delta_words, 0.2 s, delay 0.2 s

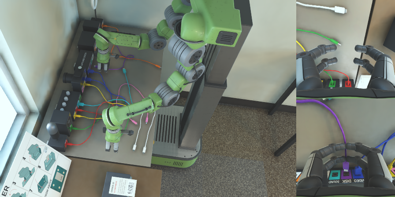R -162 1313 1096, -1 100 -3, -11 -3 -99, 0, tips 18 -6 132, 18 6 132, -18 8 131, -18 -8 131. L -68 1264 591, 0 100 0, -11 0 -99, 40, tips 18 28 131, 18 -28 131, -18 -28 130, -18 28 130. Base. Camera 1337, 6 82 56, 100 -8 0

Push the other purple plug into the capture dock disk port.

R left 12 up 2 away 1 tipaway 5 tipright 7t500524478i500466467m500468471r500532470 L right 0 close 1i500500500m500499500r500500500 B500500500
